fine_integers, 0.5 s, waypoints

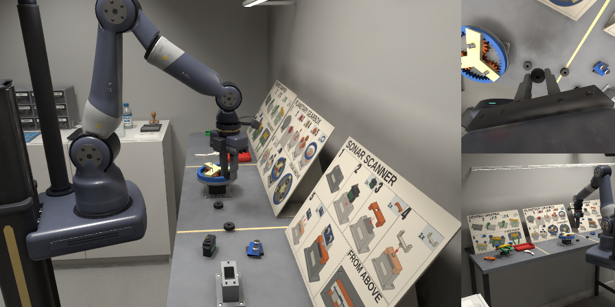R 407 -109 123, -1 0 -100, 37 -93 0, 29. Base. Camera 71 -1026 529, 33 88 -33, 94 -35 -1
40702,-10922,12257,30858,5875,-114,2872,0,0,0

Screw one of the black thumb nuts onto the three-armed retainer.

39841,-3856,13878,28477,13342,-98,2009,-2,-13,0
